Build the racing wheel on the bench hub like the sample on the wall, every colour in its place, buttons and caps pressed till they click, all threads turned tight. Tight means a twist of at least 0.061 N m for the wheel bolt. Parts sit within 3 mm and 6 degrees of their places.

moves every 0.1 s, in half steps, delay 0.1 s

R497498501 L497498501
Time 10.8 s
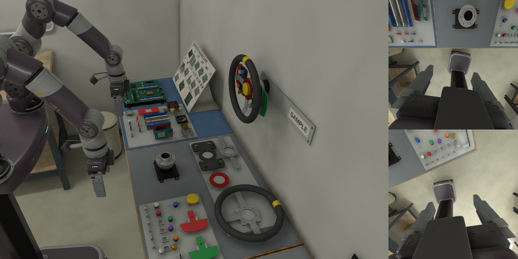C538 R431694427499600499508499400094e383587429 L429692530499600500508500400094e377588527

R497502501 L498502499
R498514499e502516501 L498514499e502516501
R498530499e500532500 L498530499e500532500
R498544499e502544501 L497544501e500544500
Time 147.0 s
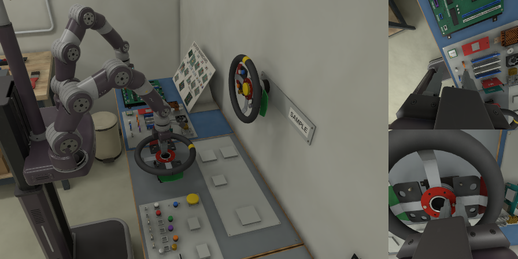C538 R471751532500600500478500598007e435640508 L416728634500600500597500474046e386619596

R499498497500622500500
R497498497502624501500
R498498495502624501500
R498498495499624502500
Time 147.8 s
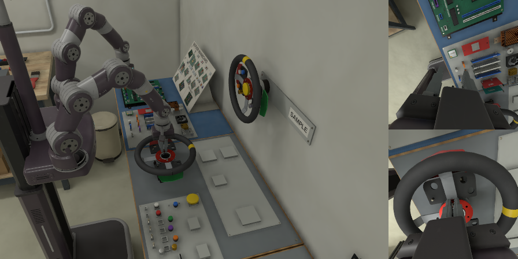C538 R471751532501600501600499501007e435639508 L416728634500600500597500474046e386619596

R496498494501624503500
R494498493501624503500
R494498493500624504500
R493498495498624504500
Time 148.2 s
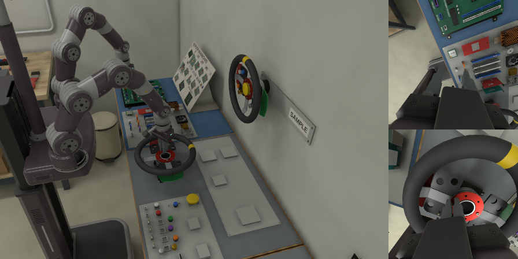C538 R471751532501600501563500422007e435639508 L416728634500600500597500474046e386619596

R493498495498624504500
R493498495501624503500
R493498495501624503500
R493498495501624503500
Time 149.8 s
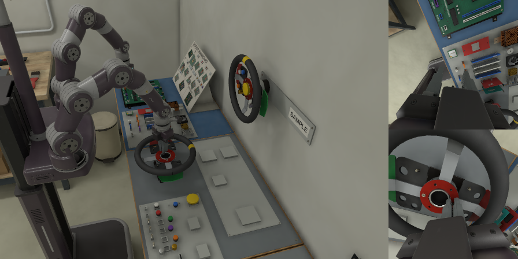C538 R471751532500600500428500570007e435639508 L416728634500600500597500474046e386619596

R495498496500450500510
R495498496500400500508
R497498497500376500500
R498498499500376500500
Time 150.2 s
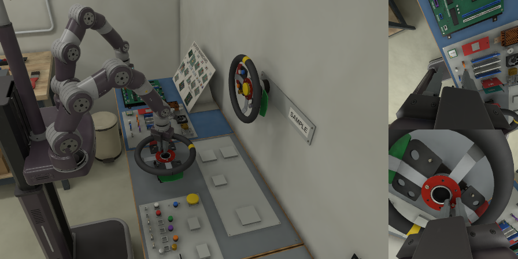C538 R471751532500600500402500520015e435639508 L416728634500600500597500474046e386619596

R500498500501376498500
R499498497501376498500
R499498497501376498500
R499498497499376497500
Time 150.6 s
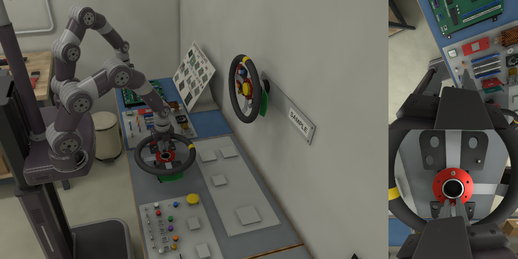C538 R471751532500600501423500436015e435639508 L416728634500600500597500474046e386619596

R499498497499376497500
R499500497500376500500
R498500499500376500500
R499498497501376498500
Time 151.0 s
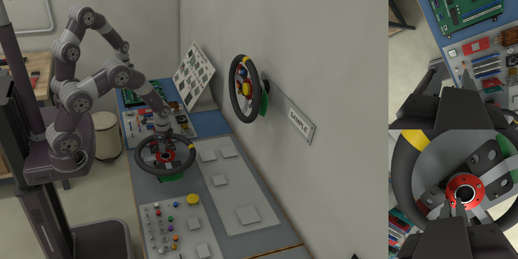C538 R471751532500600500491500400015e435639508 L416728634500600500597500474046e386619596

R499498497501376498500
R499498497501376498500
R498498499499376497500
R499498497499376497500
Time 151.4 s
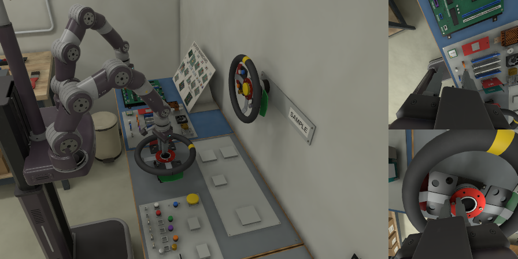C538 R471751532500600501572501431015e435639508 L416728634500600500597500474046e386619596

R499498497499376497500
R499498497500376500500
R498498499500376500500
R499498497501376498500
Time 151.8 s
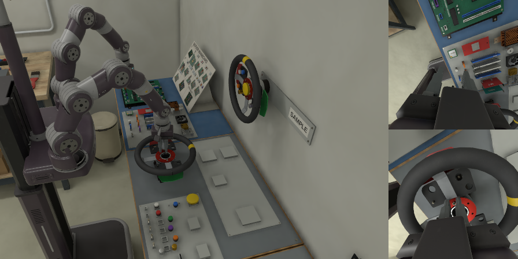C538 R471751532500600500599500513015e435639508 L416728634500600500597500474046e386619596

R499500497501378498500
R499498497501378498500
R499498497501376498500
R497498497501376498500
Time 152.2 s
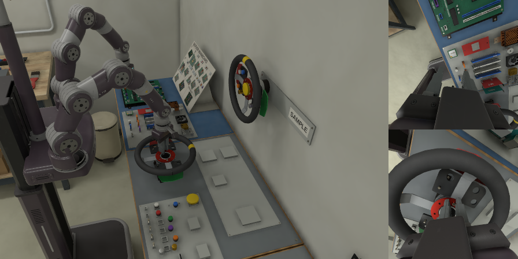C538 R471751532500600500552500585015e435640508 L416728634500600500597500474046e386619596

R499498497501376498500
R498498499501384498500
R498498499501426498500
R499500497501472498500
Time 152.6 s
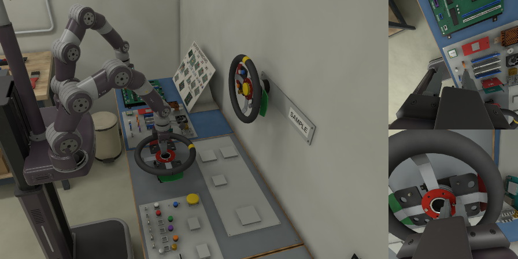C538 R471751532500600500468499595015e435640508 L416728634500600500597500474046e386619596

hold
R499498497500500500500
hold
hold
R497500497500550500485
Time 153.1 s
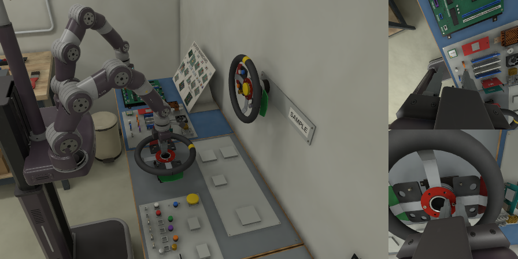C538 R471751532500600500466500594015e435640508 L416728634500600500597500474046e386619596

R497498497499600502500
R499498497499622502500
R499498497499624502500
R498498495500624500500
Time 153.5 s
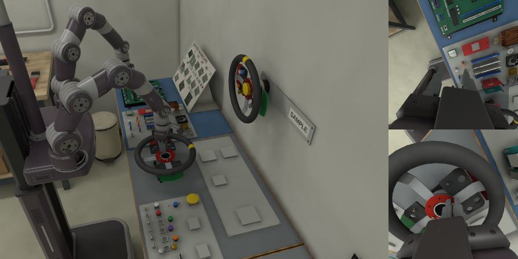C538 R471751532500600500543500590007e435640508 L416728634500600500597500474046e386619596

R498498495500624500500
R498498495499624502500
R496498494501624503500
R496498494501624503500
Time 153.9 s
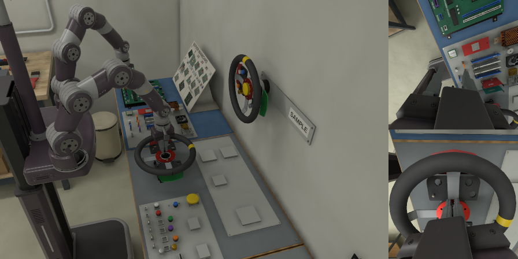C538 R471751532500600500594499534007e435640508 L416728634500600500597500474046e386619596

R496498494499624502500
R494498493498624504500
R494498493500624504500
R494498493500624504500
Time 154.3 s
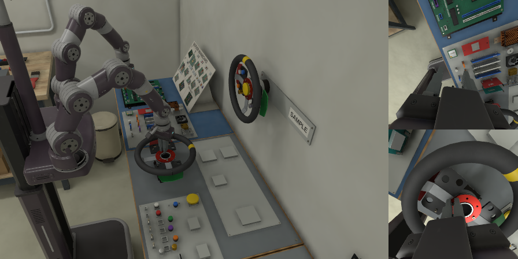C538 R471751532501600501585500447007e435639508 L416728634500600500597500474046e386619596

R493498495498624504500
R493498495499624502500
R493498495501624503500
R493498495501624503500
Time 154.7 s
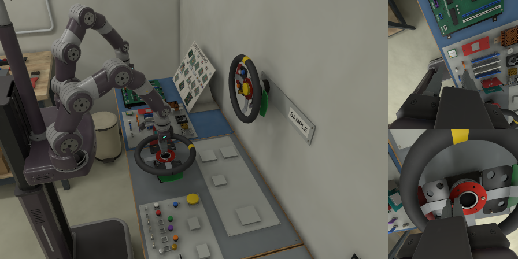C538 R471751532501600500512500401007e435639508 L416728634500600500597500474046e386619596

R495498496500624504500
R495498496500624504500
R495498496501624503500
R495498496499624502500
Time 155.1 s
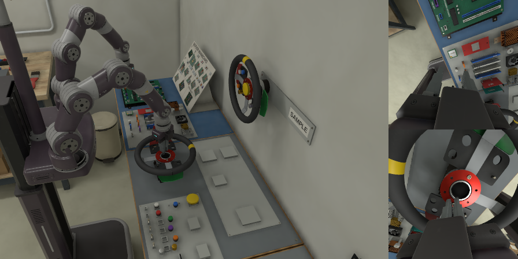C538 R471751532500600501422501437007e435639508 L416728634500600500597500474046e386619596

R495498496499624502500
R495498496501624503500
R495498496501624503500
R495498496499624502500
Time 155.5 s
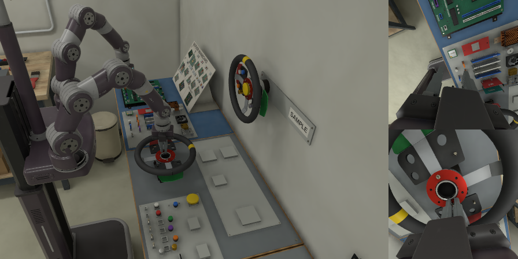C538 R471751532500600501402500522007e435639508 L416728634500600500597500474046e386619596

R495498496499616502500
R495498496499574502500
hold
hold
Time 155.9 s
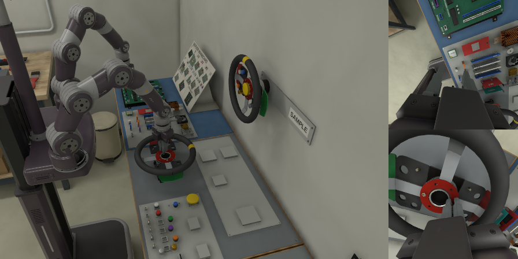C538 R471751532500600500428500570007e435639508 L416728634500600500597500474046e386619596

R495498496500500500500
hold
hold
R499498497500500500500
hold
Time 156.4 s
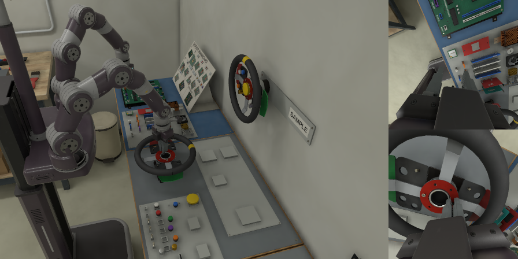C538 R471751532501600500429500570007e435639508 L416728634500600500597500474046e386619596

hold
hold
R497498497500448500510
R495498496500398500508
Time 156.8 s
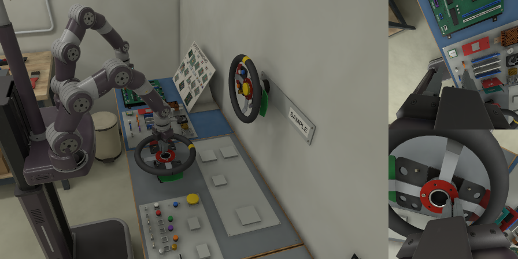C538 R471751532500600500420500561017e435639508 L416728634500600500597500474046e386619596

R497498497500376500500
R498498499500376500500
R498498499501376498500
R499498497501376498500
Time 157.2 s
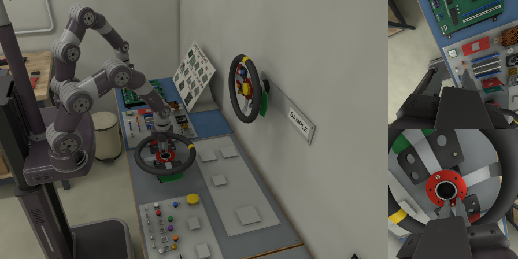C538 R471751532500600500401500487015e435639508 L416728634500600500597500474046e386619596

R499498497501376498500
R499498497501378498500
R499498497501378498500
R499498497499376497500
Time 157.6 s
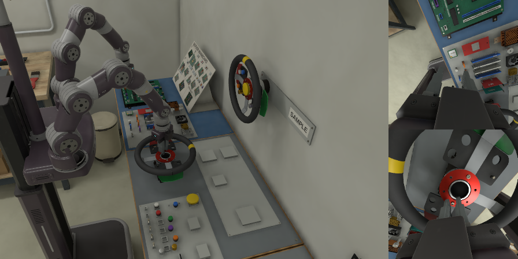C538 R471751532500600501458501409015e435639508 L416728634500600500597500474046e386619596

R499498497499376497500
R498498499500376500500
R498498499500376500500
R499498497501376498500
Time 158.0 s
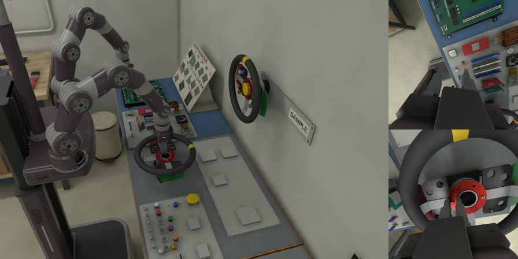C538 R471751532500600500545500411015e435640508 L416728634500600500597500474046e386619596

R499500497501376498500
R499500497499376497500
R499498497499376497500
R499498497501376498500
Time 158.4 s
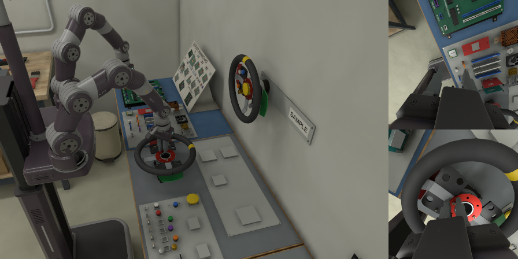C538 R471751532500600500595500469015e435640508 L416728634500600500597500474046e386619596

R499498497500376500500
R499498497501376498500
R499498497501376498500
R497498497499376497500
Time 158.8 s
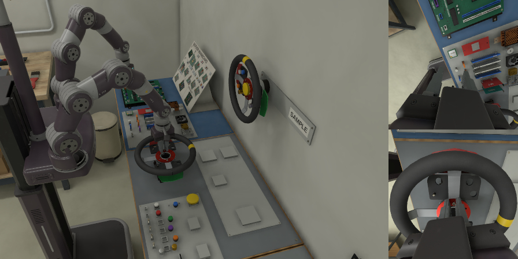C538 R471751532500600501577500564015e435640508 L416728634500600500597500474046e386619596

R498498499499376497500
R498498499501376498500
R499500497501376498500
R499500497501384498500
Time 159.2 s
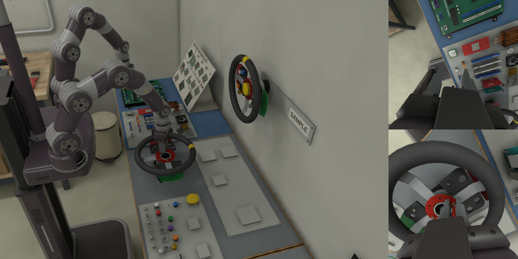C538 R471751532500600500498500600015e435640508 L416728634500600500597500474046e386619596

R499498497500426500500
R499498497500472500500
hold
hold
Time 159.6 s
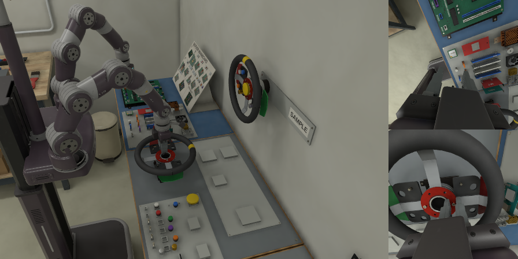C538 R471751532500600500466500594015e435640508 L416728634500600500597500474046e386619596

R497498497500550500485
R497498497500600500500
R499498497499622502500
R497498497501624503500
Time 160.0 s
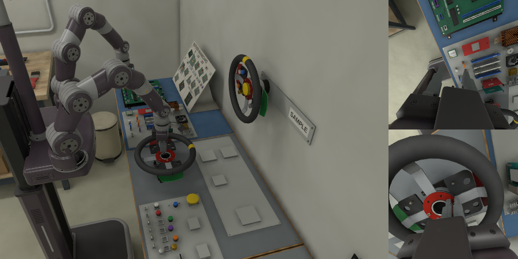C538 R471751532500600500521500598007e435640508 L416728634500600499597500474046e386619596

R498498495502624501500
R498498495499624502500
R498498495499624502500
R496498494499624502500
